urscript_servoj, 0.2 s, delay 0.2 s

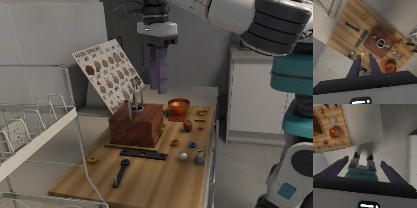R joints 128 13 -84 99 -51 97 -90, 305 7 347, 0 0 -100, 0 -100 0, 128. L joints 89 93 -71 108 96 -107 -100, 334 492 208, 0 0 -100, 90 -44 0, 31. Torso joints 393. Base. Camera -36 998 415, 56 -74 -38, -81 -58 -5
servoj([2.2320, 0.2220, -1.4726, 1.7215, -0.8896, 1.6898, -1.5661]) # right
rq_move(0) # right
servoj([1.5535, 1.6218, -1.2312, 1.8885, 1.6695, -1.8737, -1.7446]) # left
rq_move(193) # left
set_torso([0.393])
set_base([0.000, 0.000, 0.0000])

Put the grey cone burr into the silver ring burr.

servoj([2.2319, 0.2222, -1.4730, 1.7240, -0.8909, 1.6884, -1.5648]) # right
servoj([1.5124, 1.9234, -1.4090, 2.1179, 1.6436, -1.6523, -1.7865]) # left
set_base([0.000, 0.000, -0.0001])
